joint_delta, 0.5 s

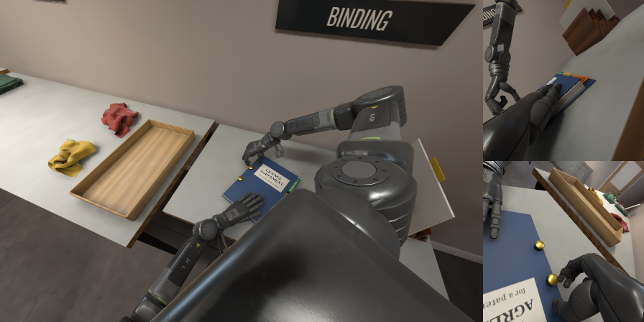R joints 59 79 -100 92 127 -25 -70, 363 -402 817, 0 0 -100, 66 75 0, 26, tips 15 27 124, 24 69 125, 6 66 125, -10 40 66, -21 39 59. L joints 18 3 -72 76 -106 30 115, 206 -226 742, -3 -45 -89, 9 89 -45, 28, tips 51 -105 74, 27 -144 96, 4 -154 102, -18 -145 97, -40 -123 85. Torso joints 372. Base. Head -41 53. Camera 45 -49 1456, 46 -39 -80, -65 -76 0

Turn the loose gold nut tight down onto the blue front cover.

R554525408605379575627499t500501500i500497500m500501501l500500500 L505493488476439507557485t501501501i497513513m496517516r499503504l500500500 B500500500 E501500
